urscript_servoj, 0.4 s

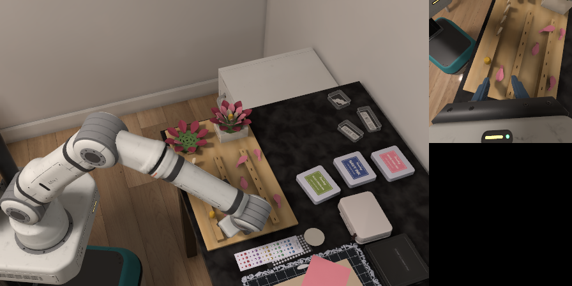R joints 9 36 86 25 78 25, 601 10 53, -23 45 -87, 71 69 17, 48. Torso joints 290. Base. Camera 642 -741 1258, -7 64 -76, 100 9 -2
servoj([0.1506, 0.6274, 1.5048, 0.4295, 1.3565, 0.4393])
rq_move(144)
set_torso([0.290])
set_base([0.000, 0.000, 0.0000])

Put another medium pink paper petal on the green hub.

servoj([0.1889, 0.6836, 1.4644, 0.5109, 1.4505, 0.7167])
rq_move(158)
